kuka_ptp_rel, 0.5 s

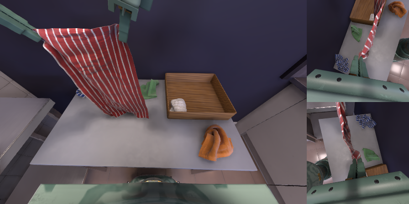R joints 129 11 -82 89 -101 96 -35, 447 76 1237, 25 35 -90, 97 -5 25, 2. L joints 115 69 -65 106 151 -116 -4, 450 303 1238, 35 -39 -85, -94 -10 -33, 2. Torso joints 308. Base. Head 0 52. Camera 153 0 1337, 62 0 -79, 0 -100 0

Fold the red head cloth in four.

R: PTP_REL {A1 2.29, A2 -0.51, A3 1.68, A4 1.84, A5 0.99, A6 1.48, A7 2.62}
R: GRIP(0.5)
L: PTP_REL {A1 3.55, A2 2.52, A3 0.25, A4 1.40, A5 5.50, A6 -4.16, A7 3.10}
L: GRIP(1.8)
